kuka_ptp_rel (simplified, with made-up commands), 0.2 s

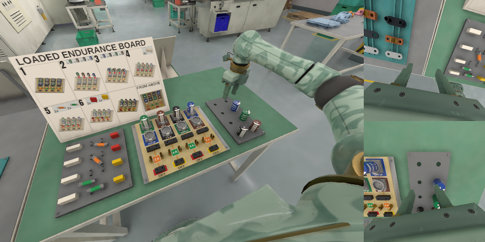R joints 73 60 -60 85 119 -121 49, 513 -425 105, 0 0 -100, 22 -97 0, 49. L joints 110 80 -99 108 131 -114 66, 415 435 164, 0 0 -100, 1 -100 0, 58. Torso joints 322. Base. Head -23 50. Camera 143 -30 494, 60 -25 -76, -39 -92 0

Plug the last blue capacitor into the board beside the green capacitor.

R: PTP_REL {A1 -3.48, A2 2.93, A3 2.04, A4 -1.71, A5 -2.30, A6 3.10, A7 -9.66}
L: PTP_REL {A1 0.02, A2 0.01, A3 0.00, A4 0.04, A5 0.01, A6 -0.02, A7 0.05}
